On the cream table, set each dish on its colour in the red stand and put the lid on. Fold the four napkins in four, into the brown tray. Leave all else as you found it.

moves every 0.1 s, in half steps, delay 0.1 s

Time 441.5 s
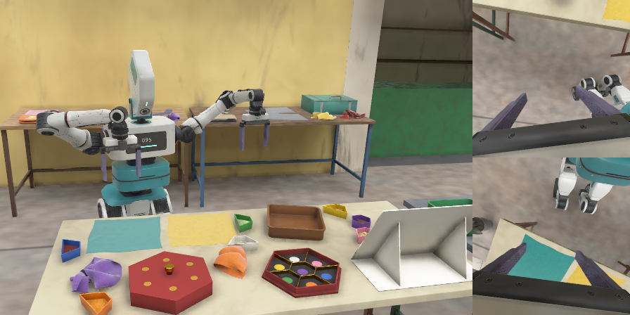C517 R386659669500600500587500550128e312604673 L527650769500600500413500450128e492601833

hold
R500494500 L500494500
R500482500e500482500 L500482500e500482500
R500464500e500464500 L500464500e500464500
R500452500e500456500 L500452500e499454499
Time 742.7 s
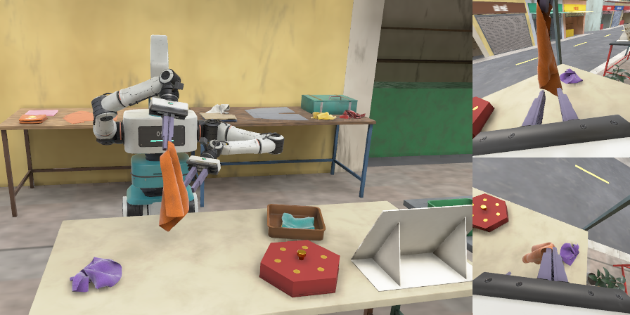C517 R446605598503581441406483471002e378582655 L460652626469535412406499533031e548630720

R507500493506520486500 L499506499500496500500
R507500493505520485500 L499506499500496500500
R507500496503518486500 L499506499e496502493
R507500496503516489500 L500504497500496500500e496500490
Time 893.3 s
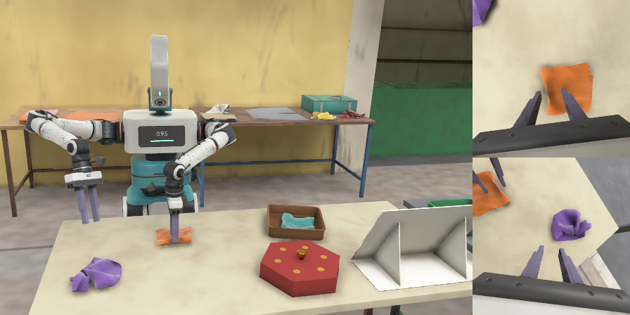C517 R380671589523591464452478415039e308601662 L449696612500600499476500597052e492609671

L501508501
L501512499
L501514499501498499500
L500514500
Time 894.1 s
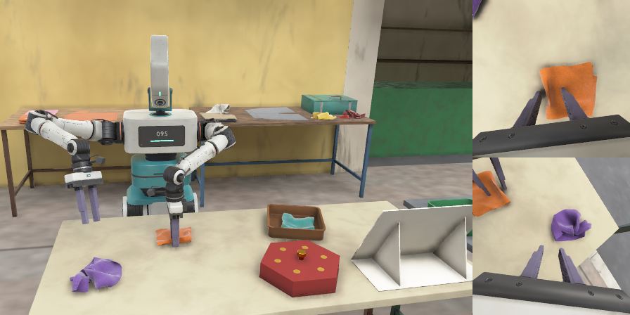C517 R380671589523591464452478415039e308601662 L449701612500600500475500597052e491612671

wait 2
L500506503500500500495
L500506506500500500489
L498506507
L500506506500500500494
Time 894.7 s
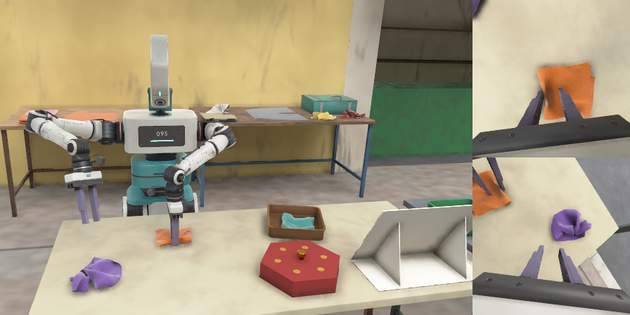C517 R380671589523591464452478415039e308601662 L449701613500600501475499597035e491612671

L498506507
L500506506500500500495
L500506508
L500506506499500499494
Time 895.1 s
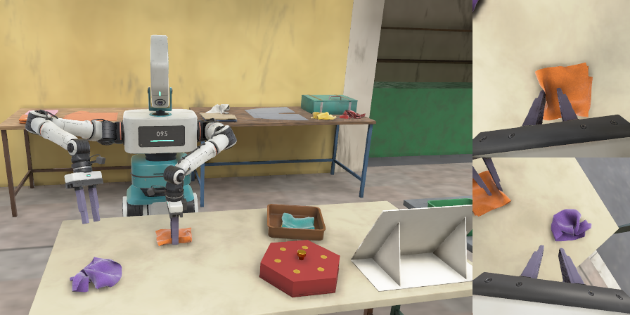C517 R380671589523591464452478415039e308601662 L449701614500600501475499597030e492612671

L498506507
L500506506500500500494
L500506508
L501506507500500500495
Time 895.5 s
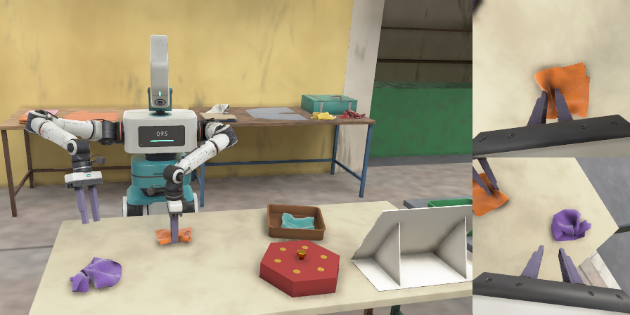C517 R380671589523591464452478415039e308601662 L449701615500600500475500597018e493611671

L500506508
L500506508501500499493
L498506510501500499493e499494501
L497506511e499492501
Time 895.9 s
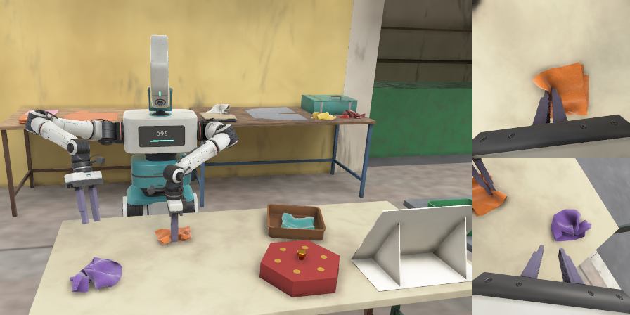C517 R380671589523591464452478415039e308601662 L449701616500600500475500597006e494610672

L498506510
hold
L500506503
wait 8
L500502503
L500496506
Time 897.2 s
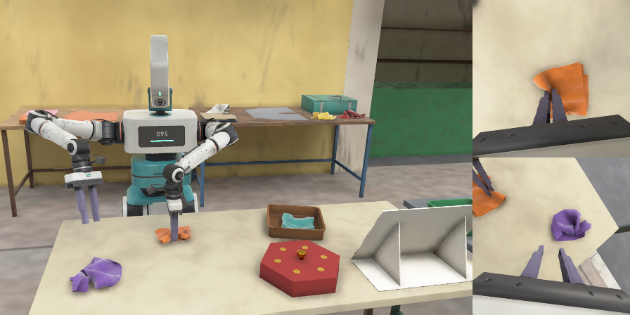C517 R380671589523591464452478415039e308601662 L448701617500600500475500597006e494609672

L500486506
L498478507500502500495
L498472507
L500468506
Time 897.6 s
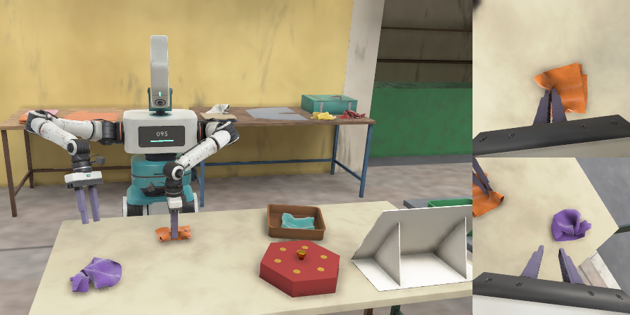C517 R380671589523591464452478415039e308601662 L448697619501600500476500597005e495607673

L498468507501500501500
L497470508
L500468508
L501466510500498500500e508474512
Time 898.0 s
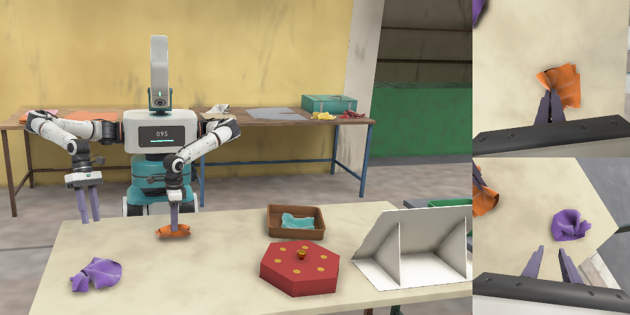C517 R380671589523591464452478415039e308601662 L448690620500600501476499597003e497603674

L501462513500496500500e507470513
L501460516500496500500e508472512
L501460516500496500500e509474513
L504460516500496500500e509474513
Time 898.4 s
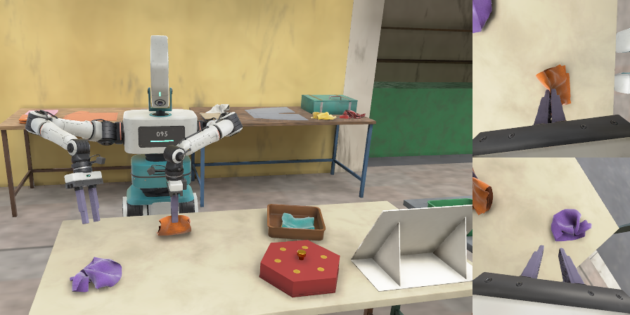C517 R380671589523591464452478415039e308601662 L448682623500600500473500596003e498597677

L502458517503496500500
L502458517503494500500
L514466517500492500500
L525472518500488500500
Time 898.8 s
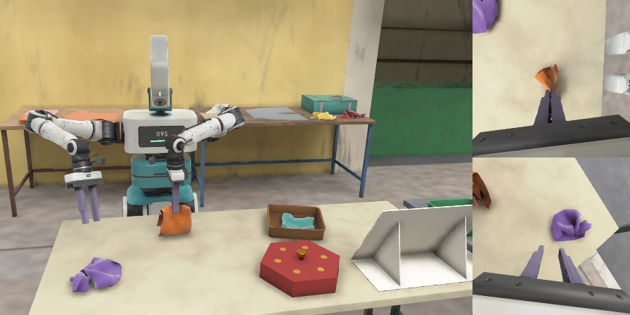C517 R380671589523591464452478415039e308601662 L449673627500600501469499595003e501592680

L539480521500482500500
L552486523501476499500e540480531
L560492523501474499500e543482534
L563492524500474500500e547488536
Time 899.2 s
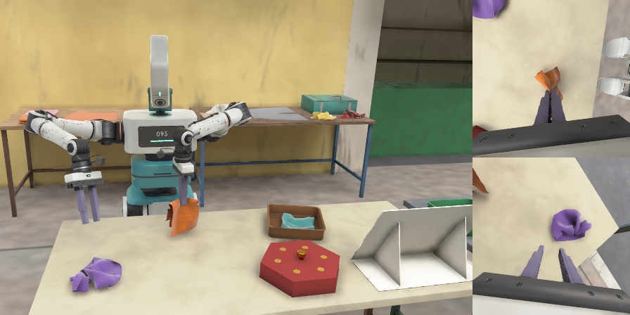C517 R380671589523591464452478415039e308601662 L458669632500600500456500590003e510588687

L563492524500472500500e545490537
L561492525501472499500
L561492525501472499500
L563494524501474499500
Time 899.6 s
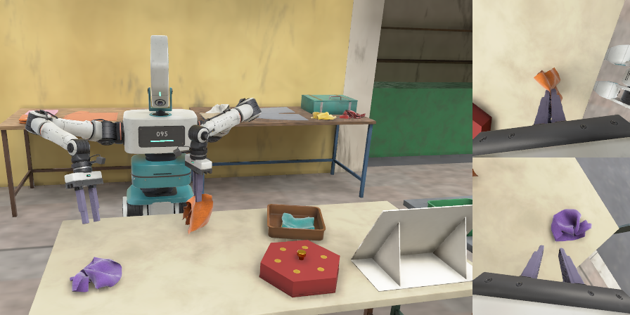C517 R380671589523591464452478415039e308601662 L472667637500600500438500578003e520586695

L563494524501474499500
L561494525500472500500e534494542
L559494522500474500500
L556496522501476499500
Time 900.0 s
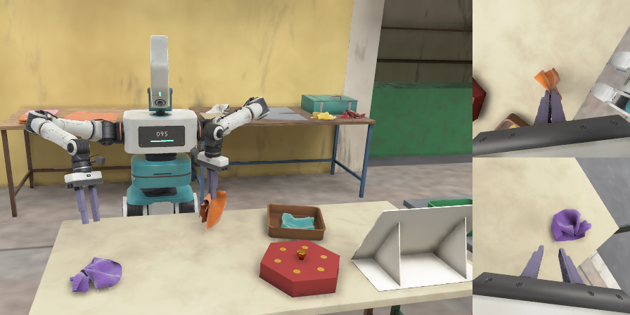C517 R380671589523591464452478415039e308601662 L486665642500600500423500564003e528586705

L556498522501478499500
L553500522500478500500
L552502520500478500500e534524534
L552502520501480499500
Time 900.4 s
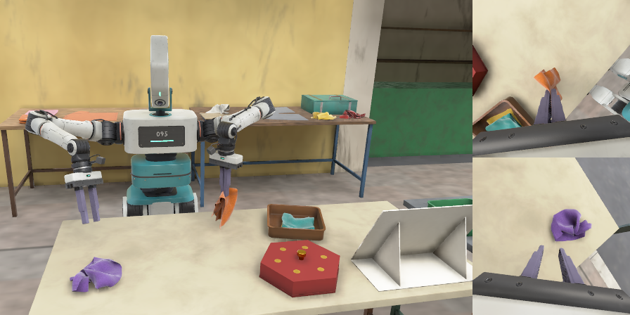C517 R380671589523591464452478415039e308601662 L499665648500600500412500548003e536589713

L552502520501480499500
L552500520500478500500
L552502520500478500500e528528534
L553502522501478499500
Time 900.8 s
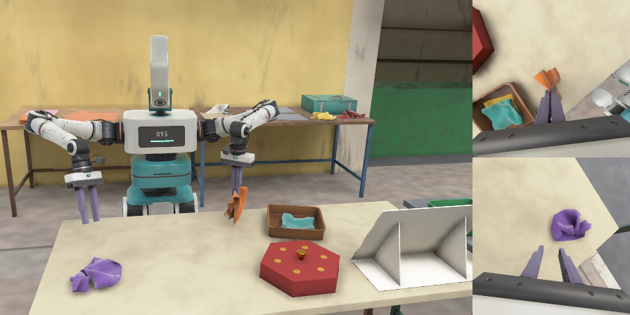C517 R380671589523591464452478415039e308601662 L509665652499600500406499535003e542594720

L552502520501480499500
L550502519500480500500
L550502519500480500500
L545502519501482499500
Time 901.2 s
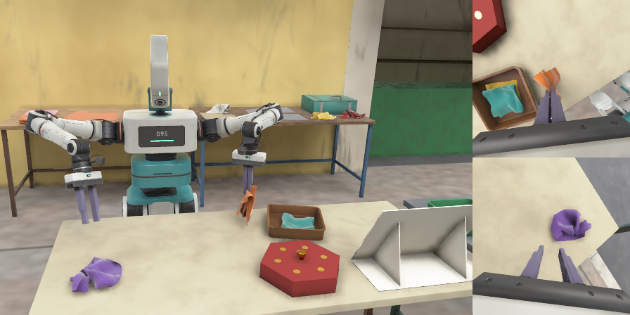C517 R380671589523591464452478415039e308601662 L520666656499600500402499520003e546598728

L532500514501486499500
L521500508500490500500
L511500503
hold
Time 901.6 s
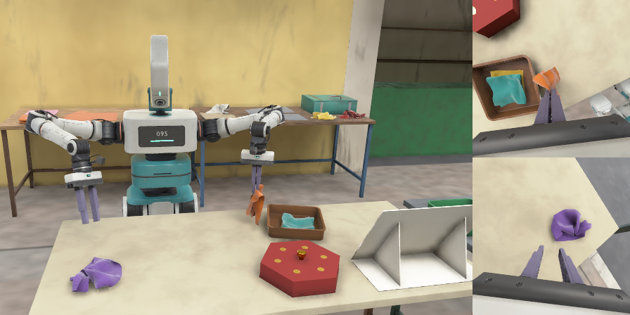C517 R380671589523591464452478415039e308601662 L527666659499600501401499510003e547600731

hold
hold
hold
hold
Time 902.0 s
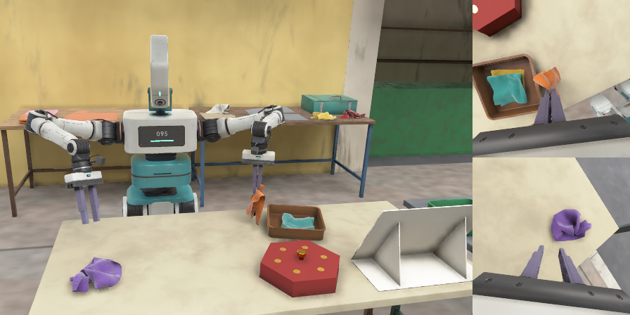C517 R380671589523591464452478415039e308601662 L527666659499600501401499511003e547600731

hold
hold
hold
hold
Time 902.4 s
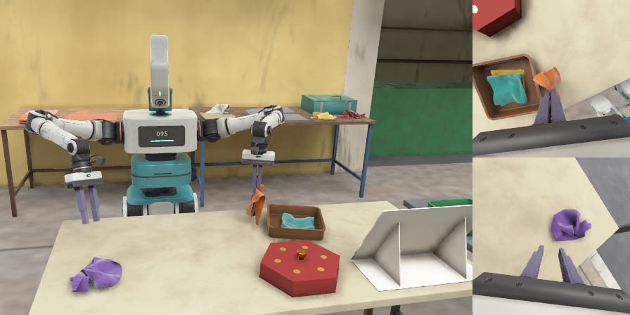C517 R380671589523591464452478415039e308601662 L527666659499600501401499511003e547600731

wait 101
L504500499
L510502499
L518504499499500499500
L527506497
L533506497
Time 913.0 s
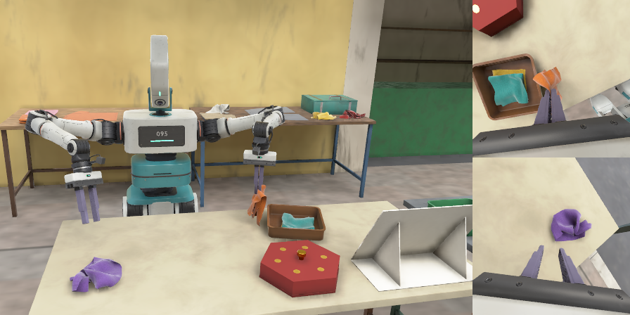C517 R380671589523591464452478415039e308601662 L530667658500600500401500511003e548601732

L533506497
L533506497
L534506496
L534506496
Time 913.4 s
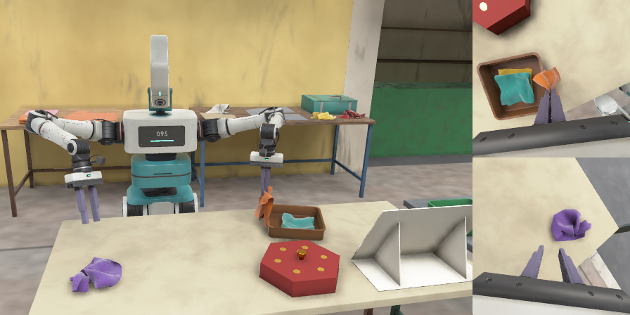C517 R380671589523591464452478415039e308601662 L537668658500600500401500511003e548603732

L533506497
L533508497
L533510497499500501500
L531510495500500503500
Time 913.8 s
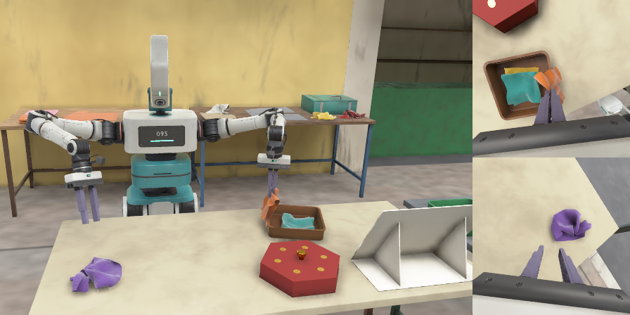C517 R380671589523591464452478415039e308601662 L545670657500600500401500511003e549604732

L531510495501498504500e502514493
L531510495
L531512498500500503500
L530510497498500504500
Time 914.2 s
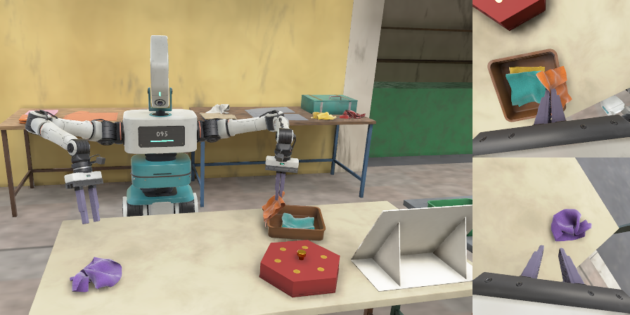C517 R380671589523591464452478415039e308601662 L552672656496600500401496510003e549607731

L530512497500500506500
L531512495501500504500
L530514497501500504500
L530514497500500503500
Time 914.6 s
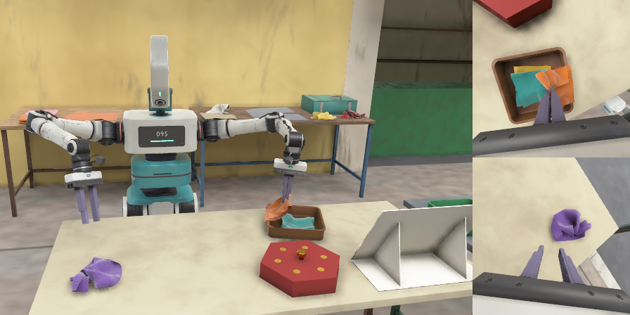C517 R380671589523591464452478415039e308601662 L558675655492600501401492510003e549608728

L530514497498500504500
L528514495500500506500
L528514495501500504500
L528516498501500504500
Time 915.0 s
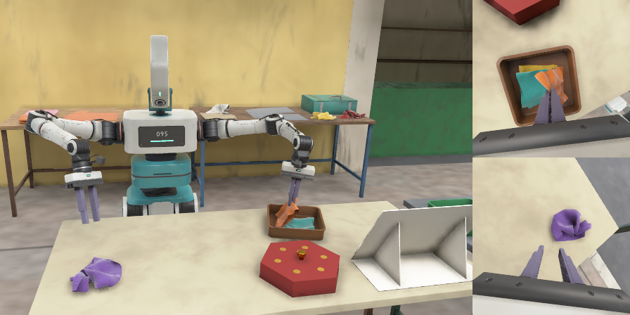C517 R380671589523591464452478415039e308601662 L565678655488599501401488510003e548610724

L527516497500500506500
L527518497500500506500
L526522498500500506500
L526522498501500504500
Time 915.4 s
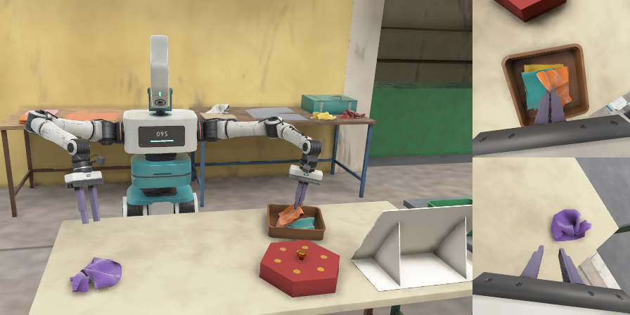C517 R380671589523591464452478415039e308601662 L571682654484599501402484511003e547612719

L524522497501498504500
L524522497501500504500
L524522497500500503500
L523522498500500503500
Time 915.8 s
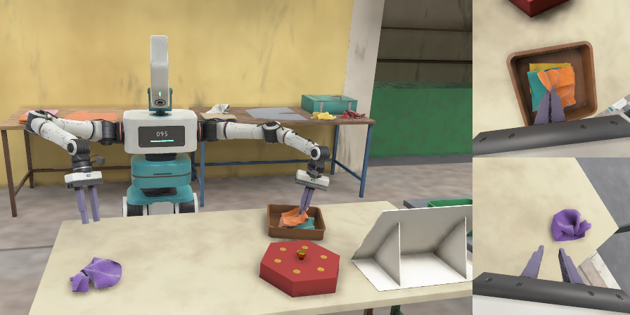C517 R380671589523591464452478415039e308601662 L576687654480598502403480510003e544617711

L520520498
L517516498
L510510499
hold
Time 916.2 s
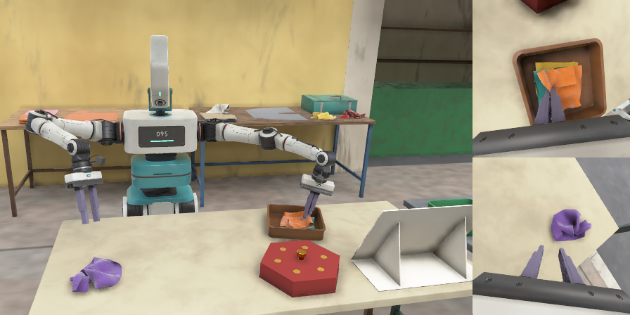C517 R380671589523591464452478415039e308601662 L580691653479598502403479511003e540622704

hold
L500500500501500501500
hold
hold
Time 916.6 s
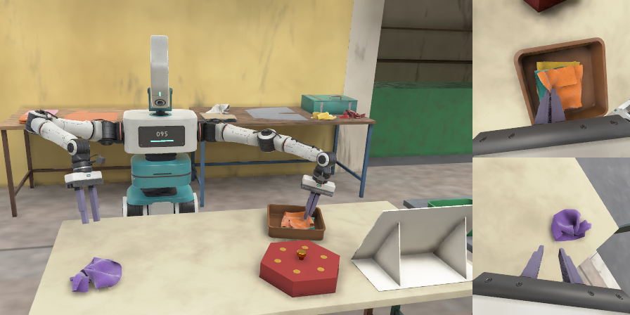C517 R380671589523591464452478415039e308601662 L580691653478598502403478510003e538623701

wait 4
L500500500500500500510
L500500500500500500506
L500498500
hold
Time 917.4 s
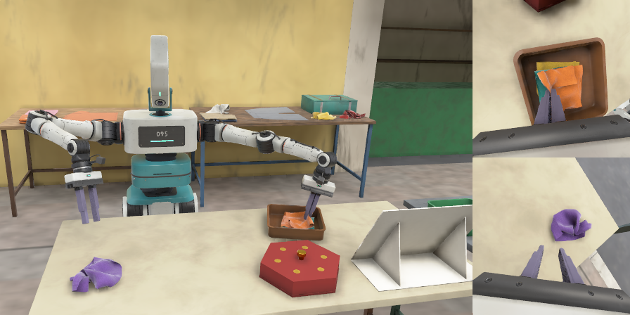C517 R380671589523591464452478415039e308601662 L580691653478598502403478511008e538623701

hold
L500500500499500501497
hold
L500500500500498500505
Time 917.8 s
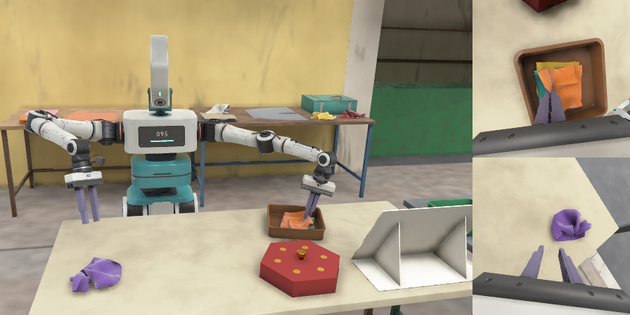C517 R380671589523591464452478415039e308601662 L580691653478598502403478511003e538623701

L500500500500498500510
L500500500500500500500
L500498500
hold
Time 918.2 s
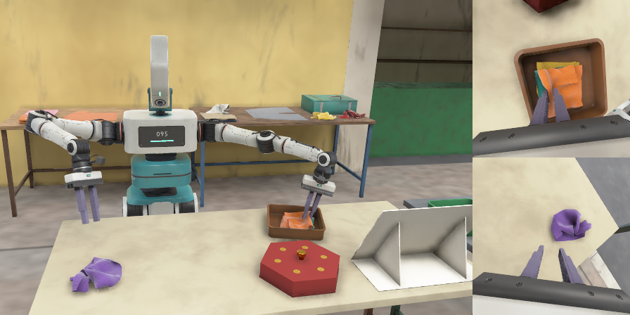C517 R380671589523591464452478415039e308601662 L580691653478598502403478510013e538623701

L501500499500500500506
L501500499
L500498500500500500505
L500496500501500499500e507492510
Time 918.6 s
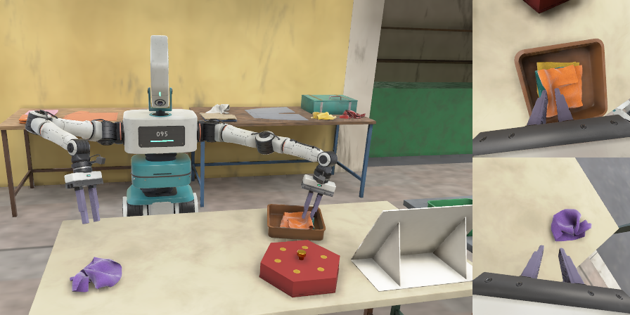C517 R380671589523591464452478415039e308601662 L580690653478598502403478510024e537623700

L501492501500500497500e515484522
L504482502500500494500e520468536
L506472500499500490500
L506462500498500489500
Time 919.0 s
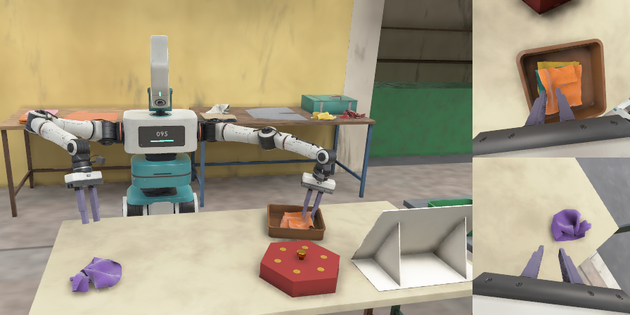C517 R380671589523591464452478415039e308601662 L581687653483598502402483510024e541617707

L503458500498500486500
L496460501499498487500
L489464502499500490500
L479468503499500493500
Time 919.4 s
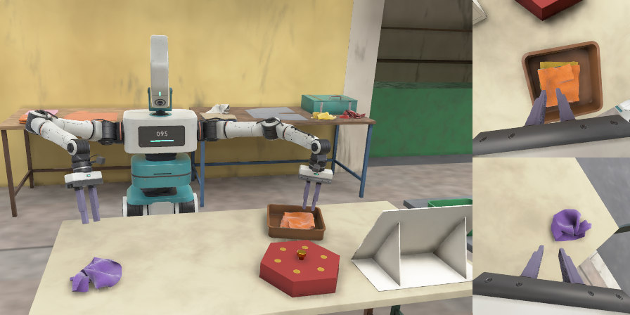C517 R380671589523591464452478415039e308601662 L580678653492600501401492510024e545610716

L470472503499500493500
L466472504500500494500
L465472503499500496500
L467474503499500496500
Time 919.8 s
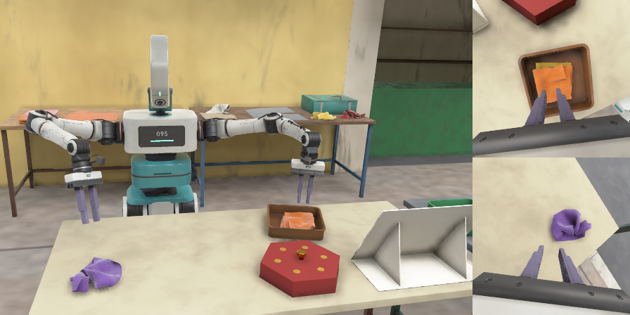C517 R380671589523591464452478415039e308601662 L573671654497600500401497510024e547606724

L470476503500500497500
L477482502500500497500
L486490502
L493496501
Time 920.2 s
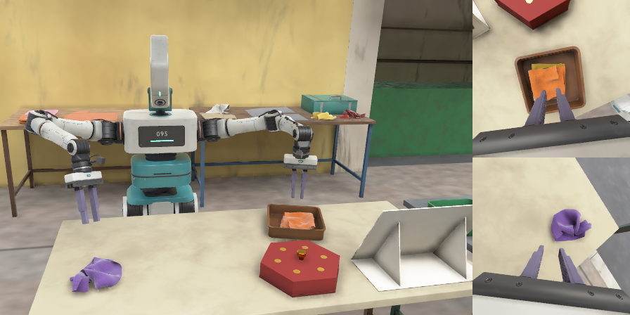C517 R380671589523591464452478415039e308601662 L568668655500600499400500510024e548605727

hold
hold
hold
R502504496503504500500 L489500500500504500500
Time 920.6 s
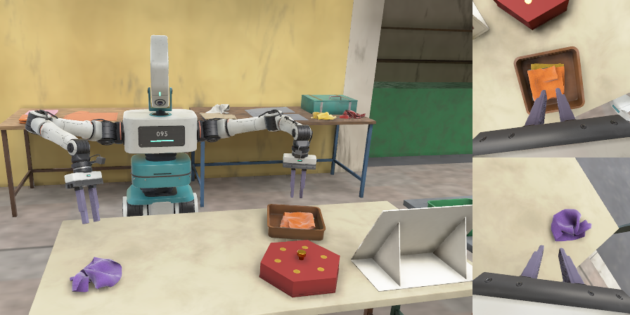C517 R380671589523591464452478415039e308601662 L568667655500600499400500510024e548605727

R505508490504510502500 L475498499497506500504
R509512483506518503500 L455494495496512501500e502494517
R511518479510524505500 L437494493494518500506e502492520
R510522472511528506500 L424494494493520501500
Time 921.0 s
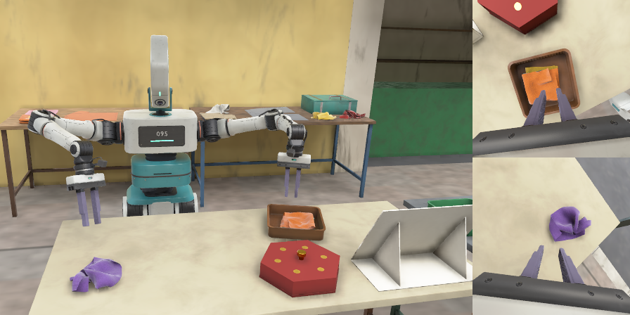C517 R382674586517593467442482420039e315599657 L558666654500600496402501519030e548604730

R511524471511530506500 L419494496493520501500
R512522472511530506500 L418492494491522503500
R514522471511530506500 L417492493493522504504
R512522472511528506500e566502471 L420494493494522503500e497492503
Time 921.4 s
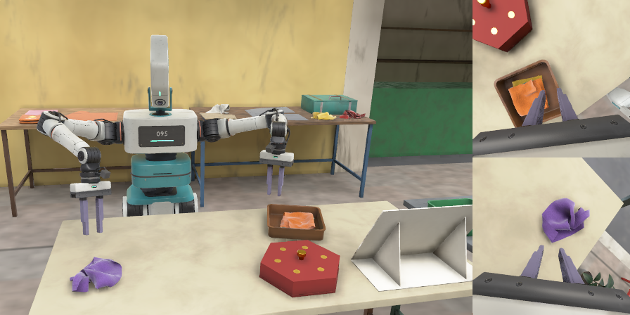C517 R384679579505596473426485434039e328599649 L540665652498600490406501535034e549605733

R512522475510528505500 L420494493493522501500
R511518479507524505500 L425494493490524501500
R509516483506518503500 L431498493489526500500
R508516488503512503500 L435504495487528498500
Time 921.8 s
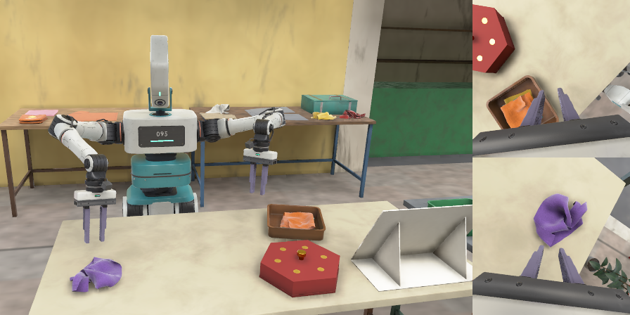C517 R387683575498598479416487447039e341602645 L524664651496599484414505551034e549603733

R505516490501510501500 L438504495486530497503
R503514492501510501500 L441504495486530497500e500498503
R505514493500510503500 L441504492486528497504e499494501
R505516493500508503500 L441504492486528497500
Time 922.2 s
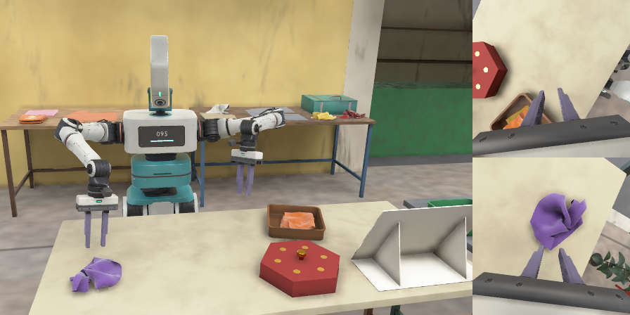C517 R388687573495598481412486454039e345604643 L510665650495597474428514568034e548603733

R503516492501508501500 L439504494486530497500
R503514492501510501500 L438502495486530497500
R505514493501510501500 L439504494485530495500
R505514493501508501500 L441504495486528497500
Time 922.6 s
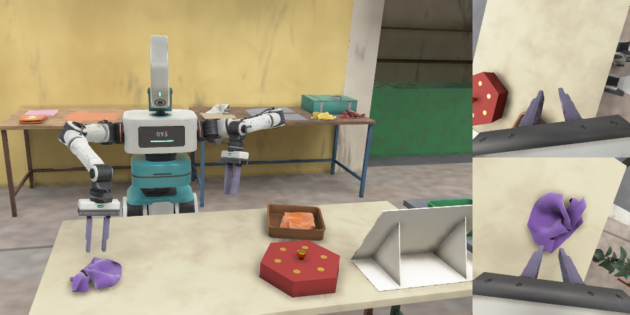C517 R389690571492598482409485460039e350607642 L497666648492593465445525580038e548603731

R503512492501508501500 L446504495487524498500e496494490
R503510494501506501500 L461502496490518498500e497490494
L476500498494512500500e499496496
R501502499500502500500 L489500500497506500500
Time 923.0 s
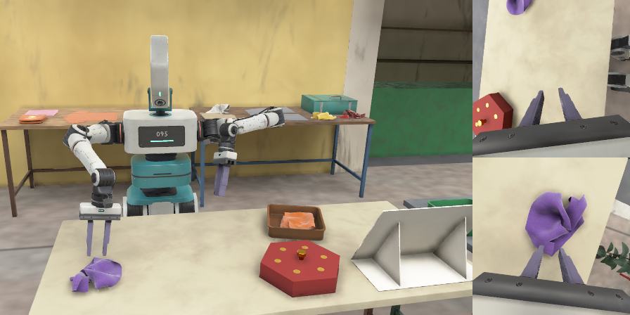C517 R389692570490598484408485464039e353609641 L488666647488591460458532585038e547602729

hold
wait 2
R500502500
R499504499
R499508499499502501500
